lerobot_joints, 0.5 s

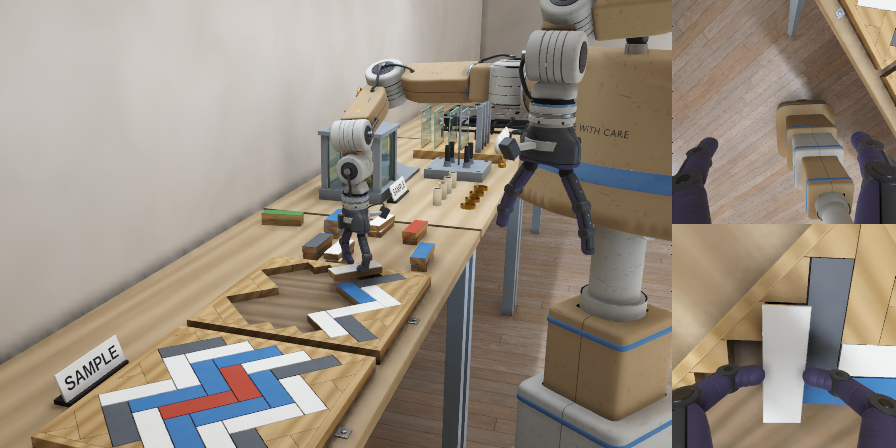R joints 91 69 -118 103 -63 -6 42, 308 -461 51, 0 0 -100, 17 98 0, 32, tips 0 -25 130, 0 24 131. L joints 131 7 -124 77 -72 45 -115, 442 167 330, 0 0 -100, 0 -100 0, 126, tips 0 75 146, 0 -74 147. Torso joints 570. Base. Camera 1218 794 638, -54 -79 -30, -82 57 -1
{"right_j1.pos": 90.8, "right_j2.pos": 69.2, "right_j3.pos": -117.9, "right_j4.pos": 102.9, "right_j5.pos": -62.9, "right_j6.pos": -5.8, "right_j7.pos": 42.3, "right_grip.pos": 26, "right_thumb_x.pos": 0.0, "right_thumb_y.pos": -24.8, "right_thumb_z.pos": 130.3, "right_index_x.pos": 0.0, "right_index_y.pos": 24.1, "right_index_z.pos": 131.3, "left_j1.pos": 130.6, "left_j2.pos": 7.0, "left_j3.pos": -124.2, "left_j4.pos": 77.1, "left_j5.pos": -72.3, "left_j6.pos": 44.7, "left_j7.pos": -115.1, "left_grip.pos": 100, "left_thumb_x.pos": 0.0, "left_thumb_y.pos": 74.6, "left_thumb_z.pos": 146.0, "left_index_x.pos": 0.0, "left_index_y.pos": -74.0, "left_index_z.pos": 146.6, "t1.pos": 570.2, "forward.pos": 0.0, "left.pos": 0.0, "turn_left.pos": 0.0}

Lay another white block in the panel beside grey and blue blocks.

{"right_j1.pos": 89.6, "right_j2.pos": 68.7, "right_j3.pos": -118.1, "right_j4.pos": 102.0, "right_j5.pos": -61.6, "right_j6.pos": -6.1, "right_j7.pos": 41.8, "right_grip.pos": 14, "right_thumb_x.pos": 0.0, "right_thumb_y.pos": -15.8, "right_thumb_z.pos": 126.1, "right_index_x.pos": 0.0, "right_index_y.pos": 9.2, "right_index_z.pos": 124.9, "left_j1.pos": 130.6, "left_j2.pos": 7.0, "left_j3.pos": -124.2, "left_j4.pos": 77.1, "left_j5.pos": -72.3, "left_j6.pos": 44.7, "left_j7.pos": -115.1, "left_grip.pos": 100, "left_thumb_x.pos": 0.0, "left_thumb_y.pos": 74.6, "left_thumb_z.pos": 146.0, "left_index_x.pos": 0.0, "left_index_y.pos": -74.0, "left_index_z.pos": 146.6, "t1.pos": 570.2, "forward.pos": -0.1, "left.pos": 0.0, "turn_left.pos": 0.0}
